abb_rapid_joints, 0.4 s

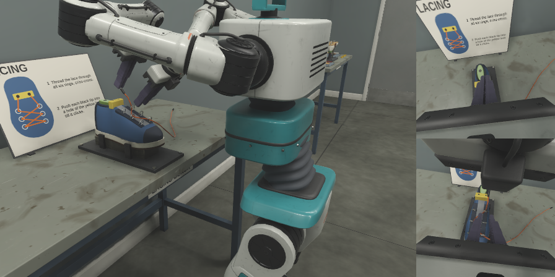R joints 111 -2 -102 112 -118 91 -62, 453 62 1035, 73 -1 -69, -2 -100 0, 20. L joints 107 25 -92 106 71 -85 -99, 544 61 1081, 57 -1 -82, -2 -100 0, 2. Torso joints 377. Base. Camera -227 812 1301, 46 -81 -37, -86 -50 1
T_ROB_R: MoveAbsJ [110.7,-2.2,-102.3,111.8,-117.7,90.8,-62.1], vmax, fine, tool0;
T_ROB_R: g_MoveTo 20.0;
T_ROB_L: MoveAbsJ [106.5,25.4,-91.9,105.8,71.4,-84.7,-99.5], vmax, fine, tool0;
T_ROB_L: g_MoveTo 1.9;
Set_torso [376.9];
Set_base [0.0,0.0,0.0];

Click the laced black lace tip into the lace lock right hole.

T_ROB_R: MoveAbsJ [111.5,0.0,-101.2,108.2,-116.1,88.4,-67.8], vmax, fine, tool0;
T_ROB_L: MoveAbsJ [105.3,21.5,-88.9,91.2,85.0,-88.9,-111.3], vmax, fine, tool0;
T_ROB_L: g_MoveTo 0.0;
